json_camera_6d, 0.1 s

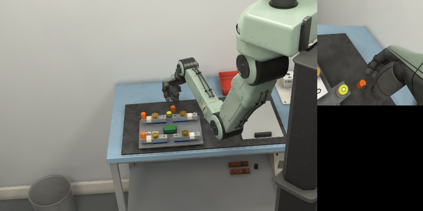R 64 -25 2015, 8 81 58, -45 -49 75, 31, tips 19 31 149, 31 81 150, 8 81 150, -13 49 80. Base. Camera 1222, -8 -81 -58
{"arm": {"position": [0.064, -0.025, 2.015], "rotation": [-0.890, 0.320, -0.325, -0.450, -0.489, 0.747], "gripper": 0.031, "thumb": [0.019, 0.031, 0.149], "index": [0.031, 0.081, 0.150], "middle": [0.008, 0.081, 0.150], "ring": [-0.013, 0.049, 0.080]}, "base": [0.000, 0.000, 0.000]}

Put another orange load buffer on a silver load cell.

{"arm": {"position": [0.063, -0.023, 2.016], "rotation": [-0.890, 0.320, -0.325, -0.449, -0.490, 0.747], "gripper": 0.031, "thumb": [0.019, 0.031, 0.149], "index": [0.031, 0.081, 0.150], "middle": [0.008, 0.082, 0.150], "ring": [-0.013, 0.048, 0.079]}, "base": [0.000, 0.000, 0.000]}
